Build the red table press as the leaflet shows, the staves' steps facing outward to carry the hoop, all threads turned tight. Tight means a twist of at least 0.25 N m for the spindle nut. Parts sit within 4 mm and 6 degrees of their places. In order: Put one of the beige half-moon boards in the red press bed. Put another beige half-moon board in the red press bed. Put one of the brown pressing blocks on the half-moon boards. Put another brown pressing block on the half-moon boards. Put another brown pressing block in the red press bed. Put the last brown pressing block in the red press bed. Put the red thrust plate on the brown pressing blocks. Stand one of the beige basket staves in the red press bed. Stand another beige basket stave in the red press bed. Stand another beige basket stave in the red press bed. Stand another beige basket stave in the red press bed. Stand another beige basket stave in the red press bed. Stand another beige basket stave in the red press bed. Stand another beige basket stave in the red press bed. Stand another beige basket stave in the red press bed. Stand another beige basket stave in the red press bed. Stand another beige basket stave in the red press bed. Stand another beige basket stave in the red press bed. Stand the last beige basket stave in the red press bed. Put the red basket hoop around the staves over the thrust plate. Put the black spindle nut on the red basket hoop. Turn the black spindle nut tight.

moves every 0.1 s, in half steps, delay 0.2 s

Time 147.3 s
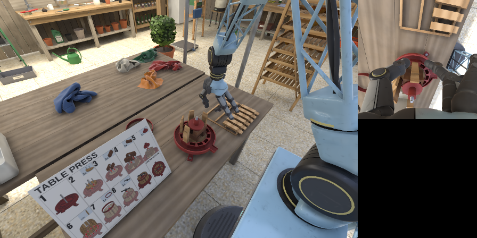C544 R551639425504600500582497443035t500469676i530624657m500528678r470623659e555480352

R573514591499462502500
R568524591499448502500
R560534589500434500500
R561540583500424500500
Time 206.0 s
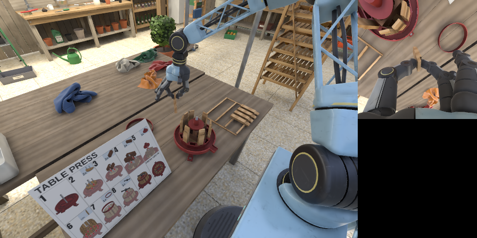C544 R495627423491600499401491490002t500488675i530595676m500513677r470602674e595500386

R516506378498482503500e518466464
R521508393498488503500
R521510413496490503500
R521512443496494503500
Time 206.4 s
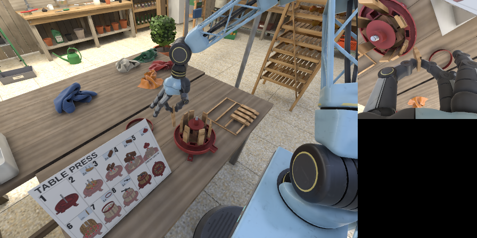C544 R497628398489599499404489474002t500488675i530595676m500513677r470602674e597493378

R518514471
R517518491
R513518501
R510514503
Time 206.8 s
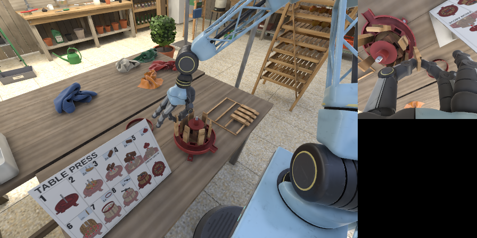C544 R501631390488599497405487472002t500488675i530595676m500513677r470602674e599491376

R505506503
hold
hold
hold
